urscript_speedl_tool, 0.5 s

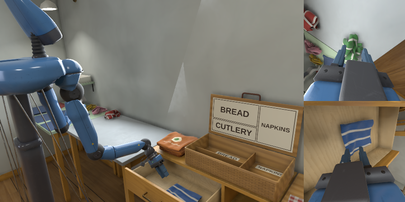R 22 807 1170, 49 79 -37, 55 -61 -57, 29. L -658 626 1851, 9 92 38, -49 37 -79, 50. Base. Camera 1547, -2 27 96, 100 7 0

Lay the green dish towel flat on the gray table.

speedl(in_tool([0.000, 0.000, 0.000, 0.00, 0.00, 0.00]), a=5) # right
rq_move(175) # right
speedl(in_tool([-0.061, -0.065, 0.059, -0.38, 0.20, 0.36]), a=5) # left
rq_move(76) # left
set_base([0.000, 0.000, 0.000])
